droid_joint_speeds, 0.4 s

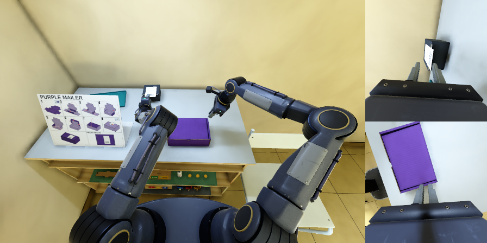R joints 32 54 59 82 -54 65 -44, 575 -155 165, 13 31 -94, 97 -23 6, 11. L joints -26 86 -61 76 4 -41 -50, 777 222 105, 98 4 -21, -21 -1 -98, 32. Torso joints 573. Base. Head 0 50. Camera 51 -1 741, 64 0 -77, 0 -100 0

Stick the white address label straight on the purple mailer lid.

[-0.36, 0.19, -0.10, -0.54, -0.01, 0.55, -0.52, 0.90, 0.00, 0.00, 0.00, 0.00, 0.00, 0.00, 0.00, 0.71, 0.000, 0.000, 0.000, 0.000, 0.00, 0.00]
